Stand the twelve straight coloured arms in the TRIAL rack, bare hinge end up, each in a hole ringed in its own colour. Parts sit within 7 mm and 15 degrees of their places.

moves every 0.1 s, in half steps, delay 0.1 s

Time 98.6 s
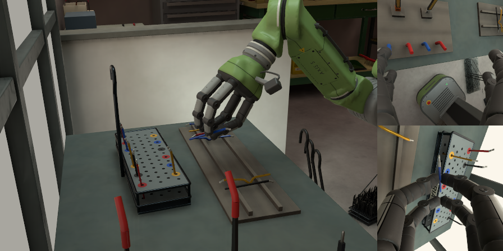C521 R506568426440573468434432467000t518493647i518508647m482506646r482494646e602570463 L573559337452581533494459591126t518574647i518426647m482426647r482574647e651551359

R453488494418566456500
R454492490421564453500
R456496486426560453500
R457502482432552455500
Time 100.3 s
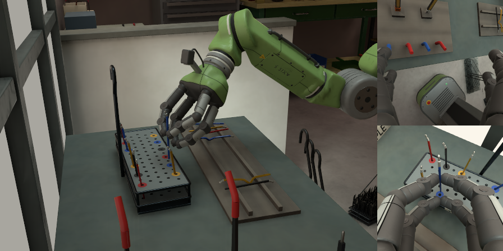C521 R492570421447564445428500569000t518493647i518508647m482506646r482494646e592566465 L573559337452581533494459591126t518574647i518426647m482426647r482574647e651551359

R504518501
R503520500
R503522500501500499500
R507514501511498491500
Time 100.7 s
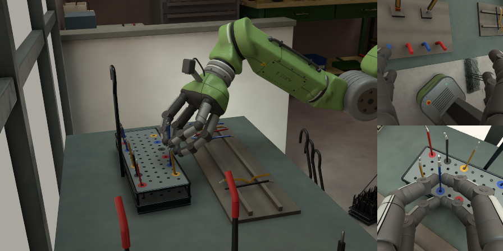C521 R492574421447565445428501569000t518493647i518508647m482506646r482494646e594567465 L573559337452581533494459591126t518574647i518426647m482426647r482574647e651551359

R509504503519500482500
R506498503525500477500
R504498501525500477500
R503496500517500485500
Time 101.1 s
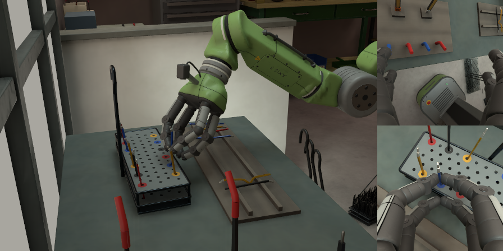C521 R493577421457577454428500569000t518493647i518508647m482506646r482494646e590564463 L573559337452581533494459591126t518574647i518426647m482426647r482574647e651551359

hold
R504498501501500499500
hold
hold
